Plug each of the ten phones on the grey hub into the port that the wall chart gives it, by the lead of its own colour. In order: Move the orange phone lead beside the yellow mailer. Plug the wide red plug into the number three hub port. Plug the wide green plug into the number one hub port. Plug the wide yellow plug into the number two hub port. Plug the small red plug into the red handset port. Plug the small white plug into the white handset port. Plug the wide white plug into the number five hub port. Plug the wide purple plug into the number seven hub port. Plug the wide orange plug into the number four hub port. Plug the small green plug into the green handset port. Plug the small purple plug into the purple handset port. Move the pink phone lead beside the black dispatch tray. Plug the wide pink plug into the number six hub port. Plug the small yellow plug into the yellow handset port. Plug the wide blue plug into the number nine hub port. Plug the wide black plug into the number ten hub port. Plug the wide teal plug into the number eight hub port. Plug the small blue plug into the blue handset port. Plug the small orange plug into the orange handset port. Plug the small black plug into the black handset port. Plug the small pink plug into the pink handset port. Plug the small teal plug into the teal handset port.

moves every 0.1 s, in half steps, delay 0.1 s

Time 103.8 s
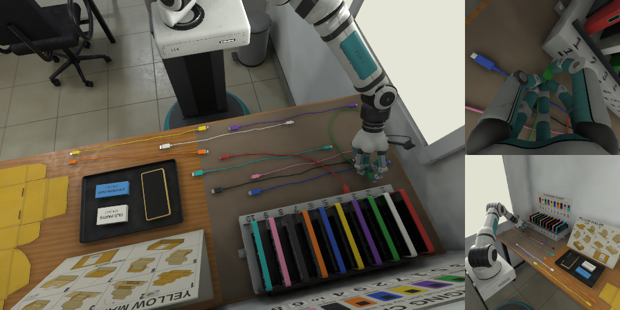C567 R607688314512578439401513498003t500489645i536487647m511508644r503503648l494498650e525585397

R498498499
hold
hold
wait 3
R499494502
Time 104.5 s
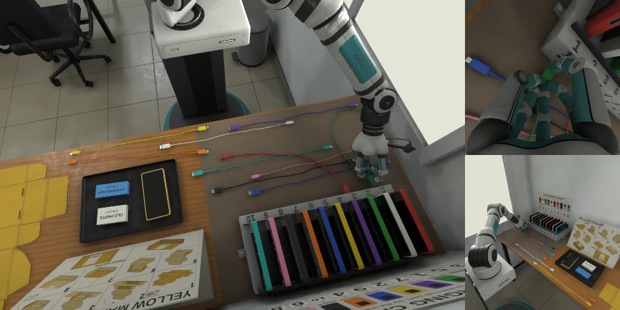C567 R607689314512578439401513498003t500489645i536487647m511508644r503503648l494498650e525585397

hold
hold
hold
R498498499500504498500
R499498496499506496500
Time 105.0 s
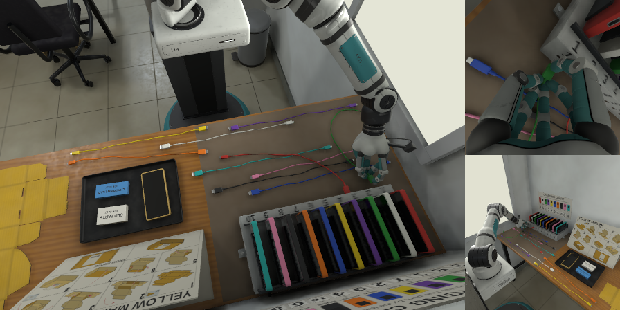C567 R607688314512578439401514498003t500489645i536487646m511508644r503503648l494498650e525585397

R501498496499508494500
R501498496499508496500
R501498496500504498500
R501498494
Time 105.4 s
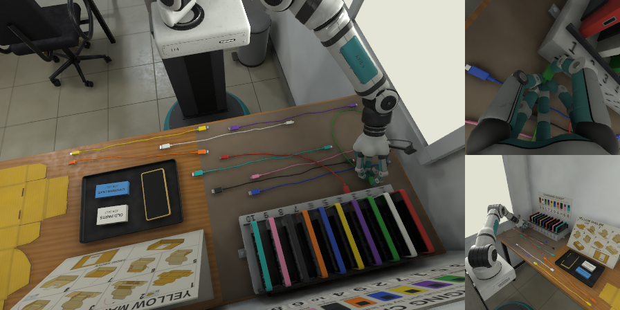C567 R608689312511577438401516503003t500489645i536487646m511508644r503503648l494498650e526587397

R499496494
R499496494
R499496494
R500496492
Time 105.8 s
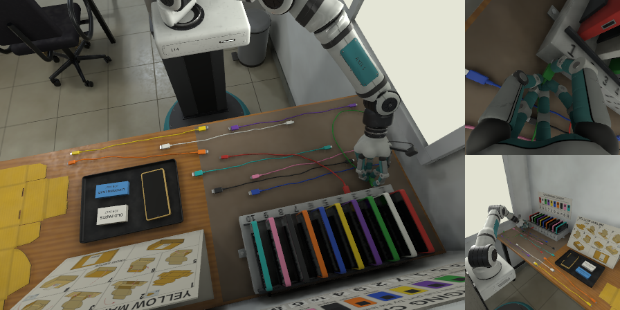C567 R608689311511577438401517504003t500489645i535487646m511508644r502503648l494498650e526588396

hold
hold
hold
R497496495
R497496497
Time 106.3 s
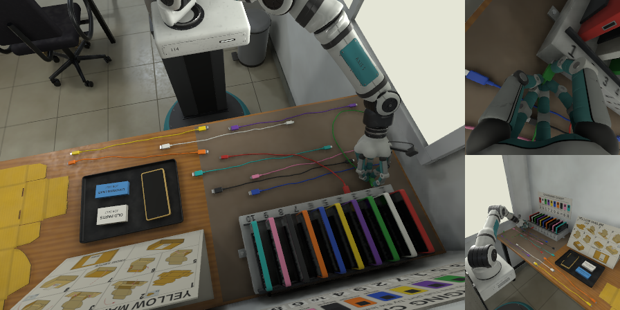C567 R608689311511577438401516503003t500490645i535488646m511509645r502504648l494498650e526589396

R497496497
R496496499
hold
R495496497
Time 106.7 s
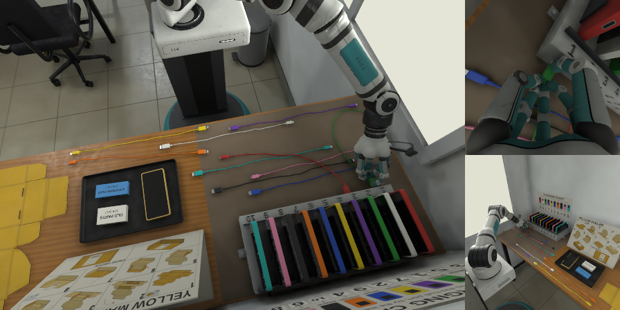C567 R608689311511577438401517503003t500489645i535487646m511508645r502504648l494498650e526588396

hold
R495496497
hold
R497496495
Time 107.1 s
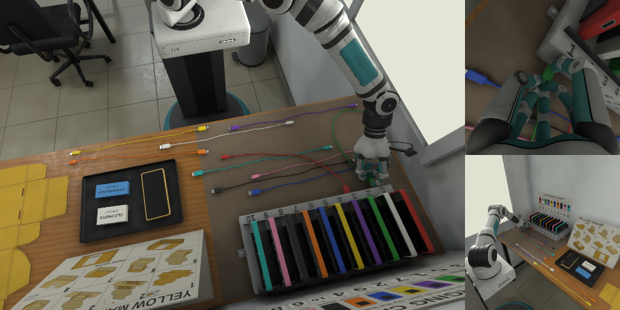C567 R608689311511577438401517503003t500490645i535486646m511508644r502503648l494498650e526588396

hold
R498496492t500510494
hold
hold
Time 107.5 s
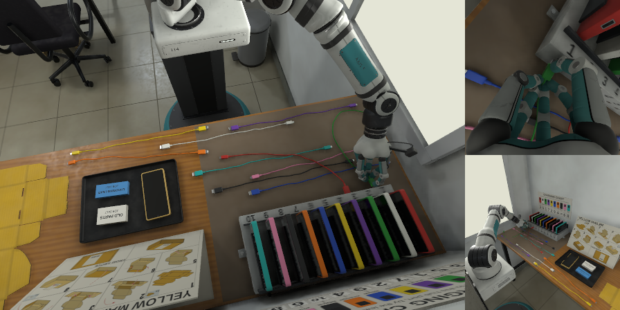C567 R608689311511577438401517503003t500490645i535487646m511508644r502504648l494498650e526588396

R498496499
R497496503
R496496507
R494496510
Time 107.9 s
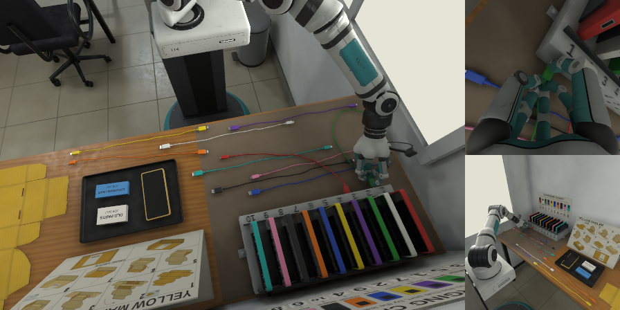C567 R608689311511577438401517503003t500490645i535486646m511508644r502504648l494498650e526588396

R495496514t500506497i490506496m491494495r505486492l518506490
R497496513
Ri489505496
R497498503t500507496m490494494r506485491l519506489
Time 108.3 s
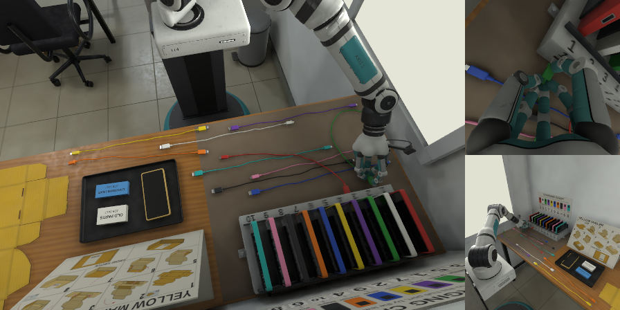C567 R607688313511577438401517503004t500489646i536487646m511509645r502504648l494498650e526586397

Ri488505496m490493494l520507489
Rt500508495i487505495r507484490
Rl521507488
Rt500509495
Ri486506495m489492493r507483490
Rl522507487
Rr508482489
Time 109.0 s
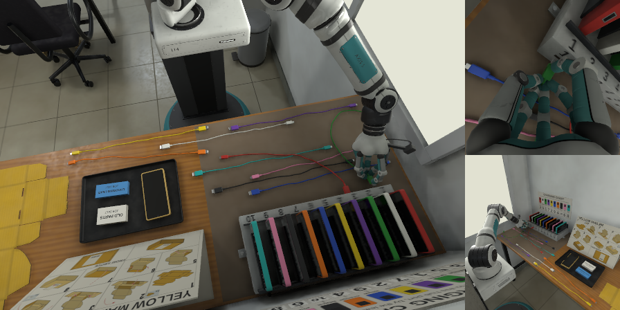C567 R607688313511577438401517504004t500489646i535487646m511508645r502504648l494498650e525586397

R498498500498502500500t500510494i485506494m488491492l523508486
R500498498r508482488
R499498496i484506494l523508486
R499498494498502500500t500511494m487490492r509481488
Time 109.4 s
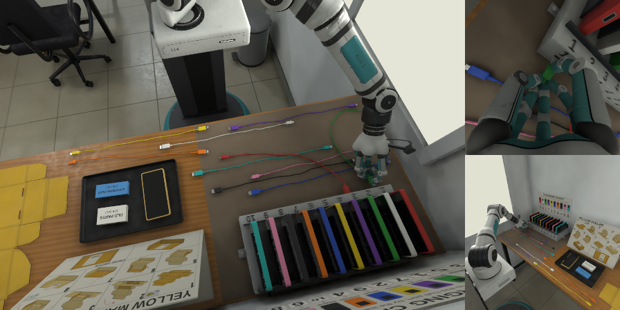C567 R607689313510577437401516504004t500489646i535487647m512508645r503503648l494498650e526587397

R499498496i483507493l524509485
R499498496t500512493m487490491r509481487
R499496496
R499496496
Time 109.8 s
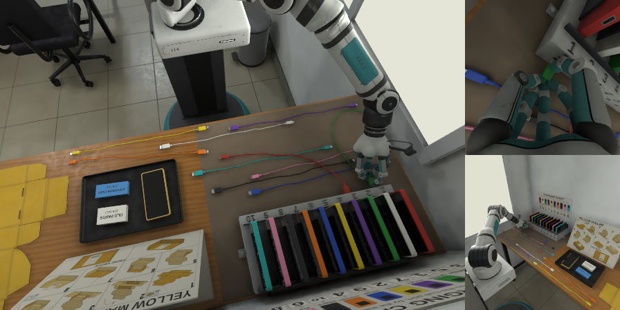C567 R607689311509577436401516505003t500489646i535487647m512508645r503503648l494498650e526589397

R499496496
R499496494t500509495i486506494m488492493r507484490l522507487
Rt500510494i484507493m487491492r508482488l524508485
Rt500511493i483507493m487490491r509481487l525508484
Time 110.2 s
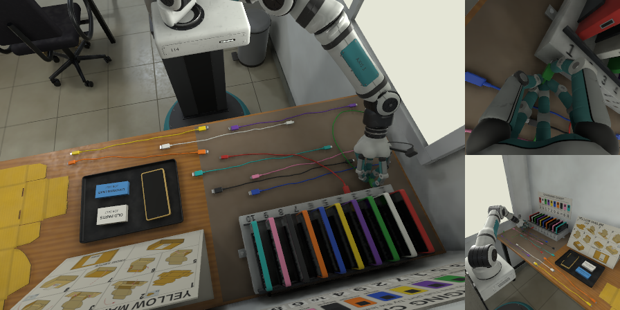C567 R608689311509577436401516505003t500490646i535487647m512508645r503503648l494498650e526589396

hold
hold
hold
R499496496502500500500
hold
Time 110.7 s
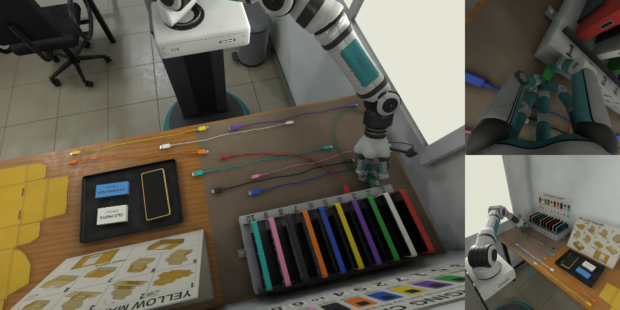C567 R608689310509577436401516505002t500490645i535487646m511508645r503502648l494498650e526589396

hold
R497496497496500499500
R497494497489500497500
R498492499484500496500
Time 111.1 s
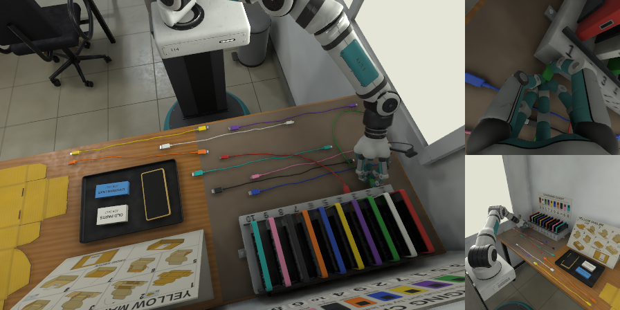C567 R608689310510575434402517504002t500490645i534487647m511508644r503502648l494498650e526589397

R500490498484500496500
R500488498484500496500
R498490499484500496500t500510494i489505495m488491492r508482488l524508485
R497494497485500498500i495502498m487490491r509482487l525508484
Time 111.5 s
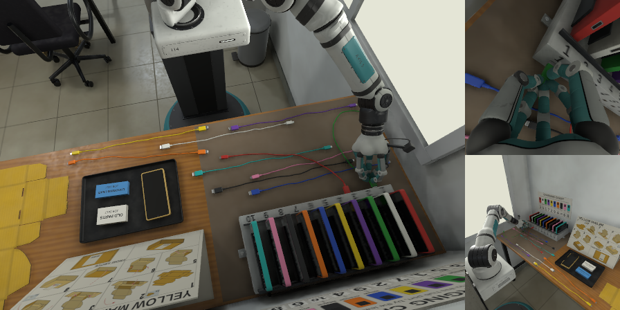C567 R608688311512567427402520502002t500490645i523492642m511507645r503502647l494498650e527588398

R499494496483500498500
R499492496483500496500
R499492496484500496500
hold
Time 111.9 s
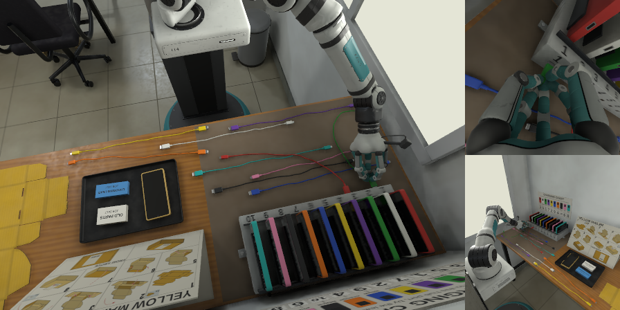C567 R608688311513559420402522500002t500490645i521493641m512507644r503502647l494498650e528589400

R499492496
hold
R499490496498500499500
hold
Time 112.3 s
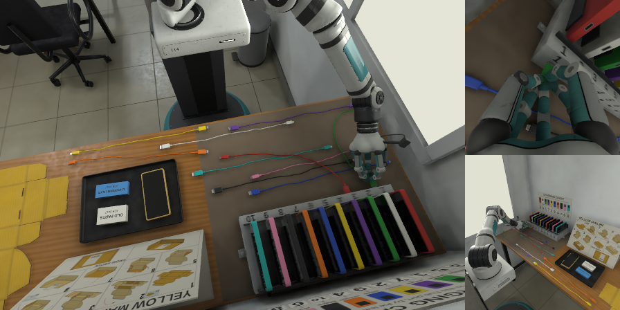C567 R608688311513558420402522500002t500490645i521493641m512507644r503502647l494498650e528589400

hold
Rt500513492i496501498m484488489r510479485l529509481
Rt500517489i490503495m481483483r515474478l536511474
Rt500518488i489504494m480482482r515473476l537512472
Rt500519488i488504494r515473476
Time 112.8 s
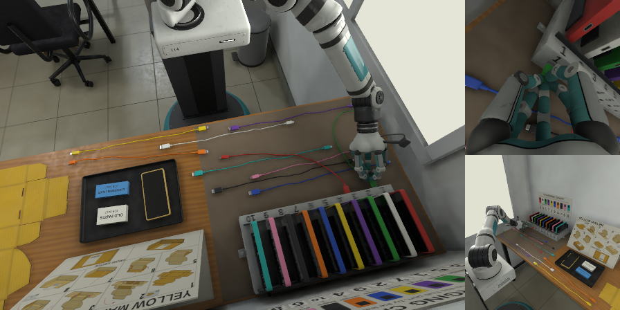C567 R608688311513558419402522500003t500490645i520493641m512506644r504501647l495498650e528589400

Rr515473476
hold
Rl537511472
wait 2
R499492496
R501490496
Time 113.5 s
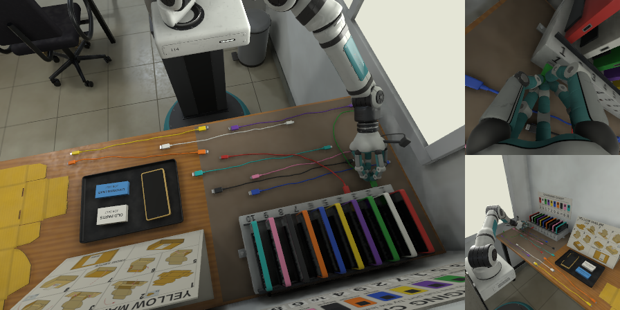C567 R608687311513558419402522500002t500491645i520493641m512506644r504501647l495499650e528589400

R502490493
R502490491t500518488i489504494m480483483r514474477l536511473
R501492487498500499500t500514491i494502497m483487488r511479484l530509480
R501492485t500510494i500499500m486492492r507484489l524507485
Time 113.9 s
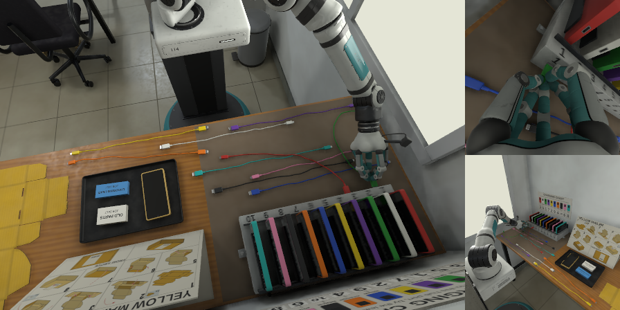C567 R608687311513558419402522500002t500491645i520494641m512506644r504501647l494499650e528589400

R501492485t500505497i506498502m490497496r503489494l518504490
Rt500504498i508497503m492499498r501492496l514503492
Rm493498498r501492496l515503492
Rt500506497i503499501m492496497r502491495l517504491
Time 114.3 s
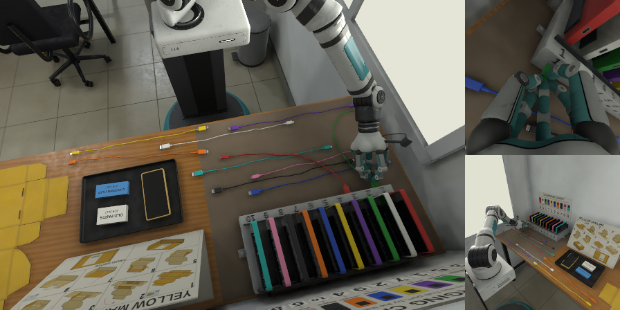C567 R608687310513557419402522500003t500490646i526491643m511509645r504500646l493499650e528589400

R501494487i499501500m491494495r503490495l518504490
R499498488t500507496i497501499m490492494r504489494l520505489
R499500488t500508496i496501499m490491493r505488493l521505489
R501498485t500509495i496501498m489490492r505487492l522505487
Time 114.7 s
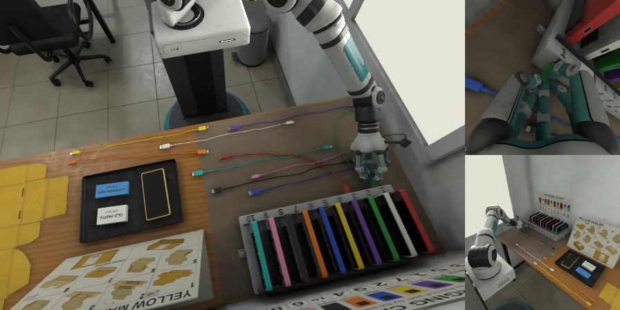C567 R608688310513557419402522500003t500490646i525492643m510509646r504500646l494500650e528590400

R500494484t500510494i496501498m488489491r506486491l523506486
R500492484t500511494i495502498m487488490r506485490l524506485
R501492485t500512493i494502498m486487489r506484489l525506485
Ri493503497m486486488r507483488l526506483
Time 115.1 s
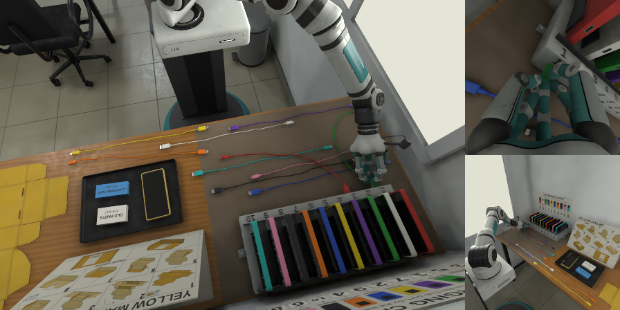C567 R608688309513557419402522500004t500490646i524492642m511509646r506499645l495500649e528591399

Rt500513492i492503497m485486488r508482487l528507483
Rt500514491i491503496m484485487r509481486l529507481
Rt500515491i490504495m484484486r509480485l530507480
Rr510481485
R501492494t500505495i495502498m490492491r502491494l517503489
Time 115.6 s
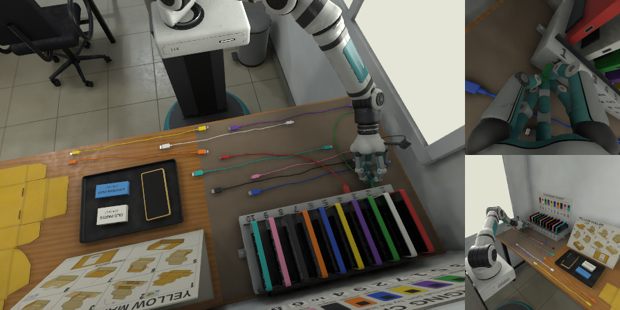C567 R608688309513557419402522500004t500491646i524492643m511509646r506499645l495501649e528591399

R498492500t500487500i504499502m502508498r487512502l492495498
R499494502t500474501i511497504m510520501r476528503l473489499
R499494504t500475501i513497504m511520502r471533500l468488497
R498492507t500474502r471533498
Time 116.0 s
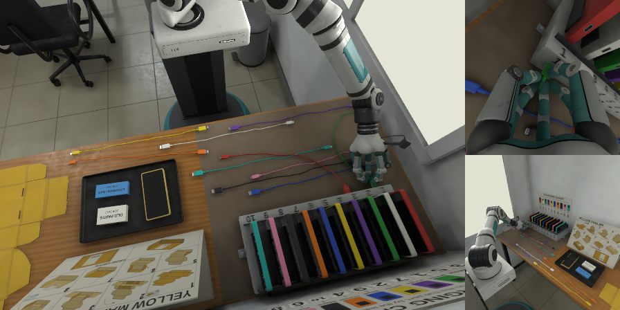C567 R608687309513557419403523500036t500470646i531490646m517523646r491516647l482493647e528590399

R497498511t500491500i504499501r479524495l478493499
R494502516t500498500r483519496l481495500
R491498521t500503500r484516499l483496500
R489488530m500501500r485513502l485498501
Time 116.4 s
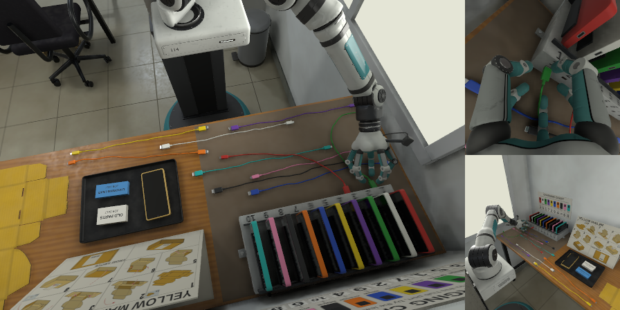C567 R608685310514557419403523499060t500461646i536488647m522529647r479532640l468487644e528588400

R488476536r487509503l488500502
R488468542r492504504
R489462540r500498504l504502502
R492476525r509490503l509502501
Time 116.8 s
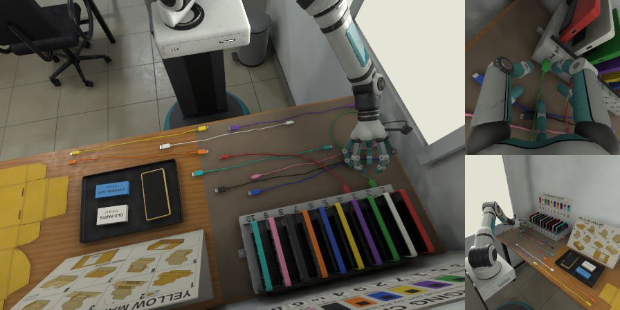C567 R607679319514557419403522499070t500463646i535489647m522530647r466542645l455486646e526579405

R496490509r511489502
Rr510491501l506501500
Rr506495500
Rt500501500i498501500m499498500r501500500
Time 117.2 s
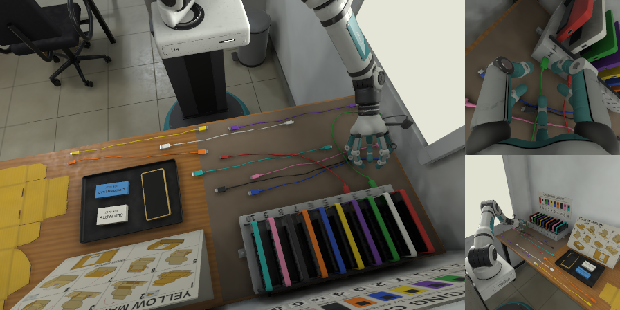C567 R606678320513557419403522499060t500463646i535489647m522530647r477532647l464488647e526578405

Rt500505500i495502500m497495500r501498500l504501500
Rt500508500i492503500m495493500r503496500l507502500
Rt500510500i490503500m493491500r505493500l510503500
Rt500511500i489503500m493491500r507491500l511504500
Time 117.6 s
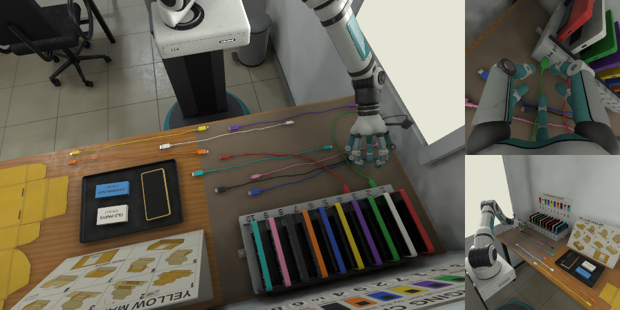C567 R606678320513557419403522499050t500468646i530490647m519525647r479529647l468489647e526578405

Rt500504501i495501500m496495500r507490500l510504500
Rt500504501i494502500m497496500r505494500l506502500
Rt500503500r503495500l504501500
Rt500503499i496501499m498497499r502497499l504501499
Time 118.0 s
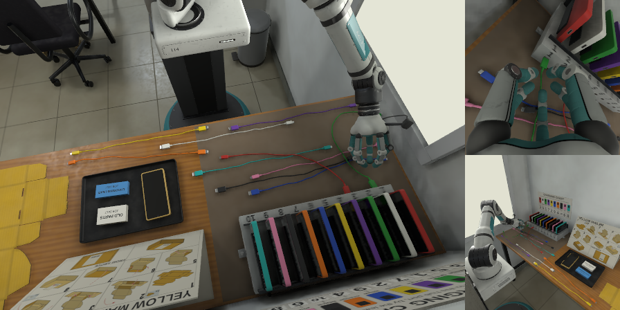C567 R606678320513557419403522499031t500477647i521493647m513518647r486520647l478493647e526578405

Rt500507497i491503496m494492496r505492496l510503496
Rt500501500i500500499m500500499r501498500l501500500
Ri501500501
R498498500502500500500i504499502
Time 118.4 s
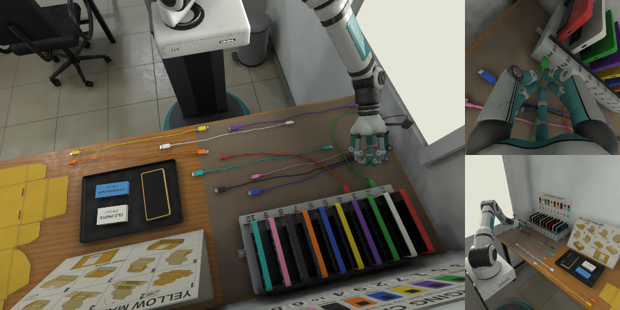C567 R606678320513557419403522499024t500480646i518494645m511515645r488516646l482494646e526578405

R501498487508500500500m501502501
R503496472516498498500l499500500
R504498466518496498500
R505502470514496499500
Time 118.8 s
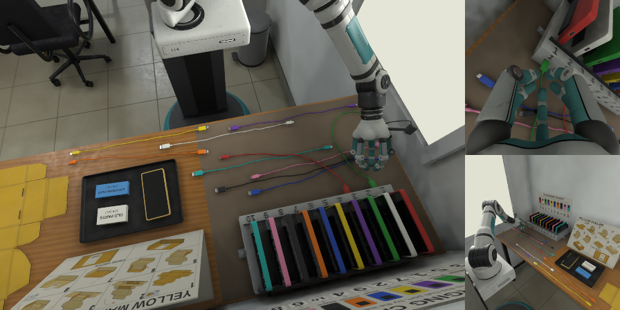C567 R607678315515564425403523500026t500479647i520494647m512518646r487517647l480494647e525578402

R503516481508498500500
R501526487
R499524494
R497516497
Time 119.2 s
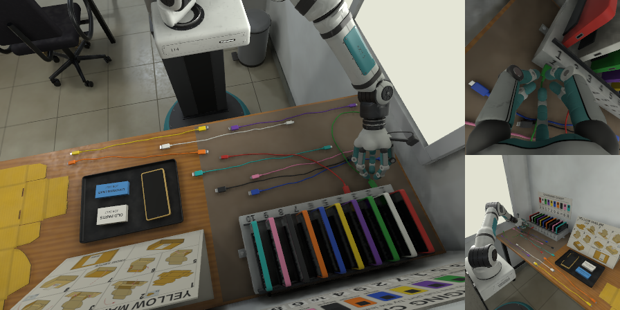C567 R608683312515567427403523501026t500479647i520494647m512517646r487517647l480494647e525582399

R496508499
R496502501
Rr499502500
hold
Rt500502500i498500500m499499500r500500501l502501500
Rt500505500i495501500m498496500r502498501l505502500
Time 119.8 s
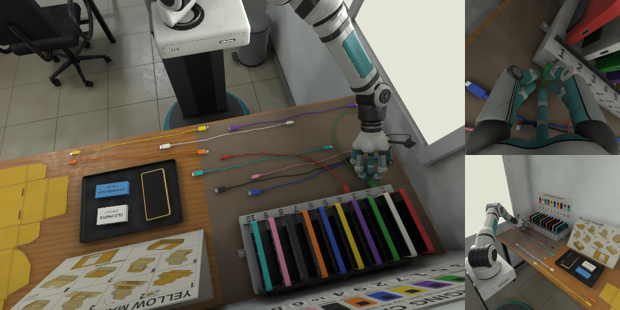C567 R608685311515567427403523500025t500479647i520494647m512517646r489516646l480494647e526584399

Rt500505500
Rt500505500i495502500m497496500r502496500l505501500
Rt500505500i495502500m497496500r503496500l505501500
Rt500505500i495502500m497496500r503495500l505501500
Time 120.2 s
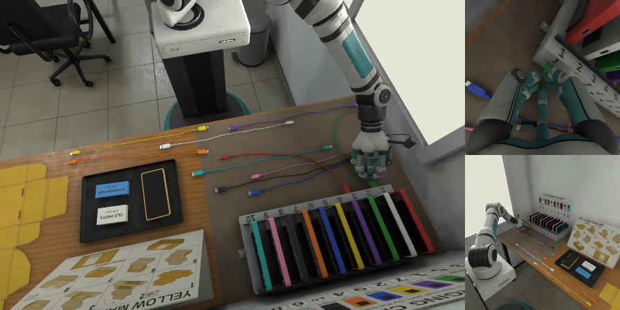C567 R608685311515567427403523500016t500485647i514495647m510513647r490514647l486495647e526584399

Rt500506500i495502500m497496500r504495500l505502500
Rt500506500i494502500m497496500r504494499l506502500
Rt500506499i494502499m497495499r505494498l506502499
Rt500507499i492502501m497495499r506492500l508502501
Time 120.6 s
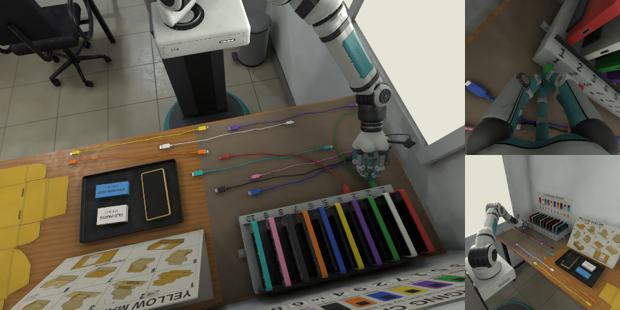C567 R608685312515567427403523500008t500490648i511497648m507510648r492511649l489497648e526584399

Rt500508499i491502500m496493501l509502500
Rt500509499i490503498m495493501r507491499l510503498
Rt500510497i490503496m495492499r508490496l510503496
Rt500510497i490503496m495491497
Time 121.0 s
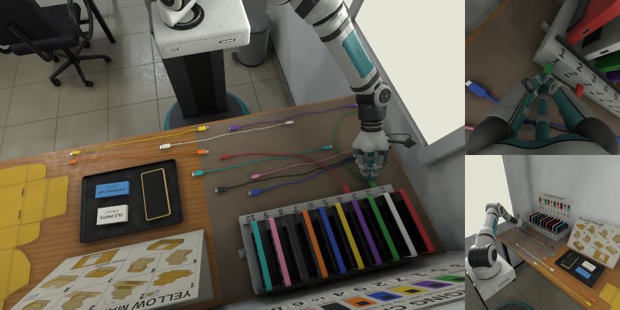C567 R608685312515567427403523500005t500491651i510498652m505509651r492510653l490498652e526584399

Rt500510496m495492496
Rt500514493i484504493m492487493r511486492l516504493
Rt500519490i478506488m488482488r515480487l522506488
Rt500520489i475507486m488481487r517478485l525507486
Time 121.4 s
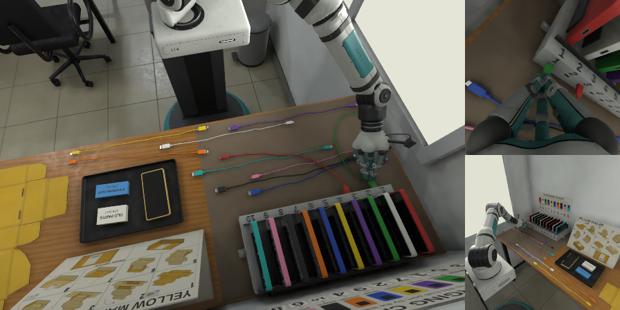C567 R608685312515567427403523500001t500492651i510498652m502505649r492509652l491498652e526584399

hold
Ri475507486
hold
Rt500522487i472508483m488481486r520476482l528509483
R499498496t500530482i462511474m483474477r526468473l538512474
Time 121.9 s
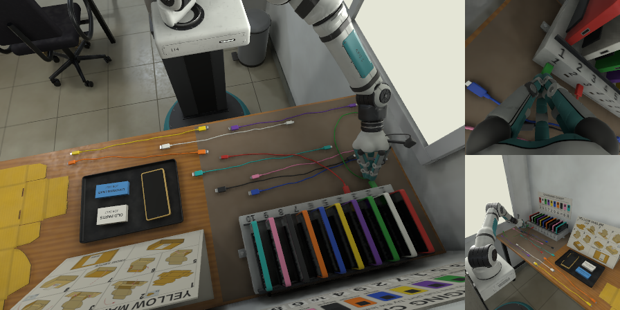C567 R608685312515567427403523500000t500492651i509498652m501503649r492508652l491498652e526584399

R501498494t500531480i460512472m482472475r527466471l540512472
R500498492m482472475l540512471
R500496490t500531480i461512471r527466470
R499496488
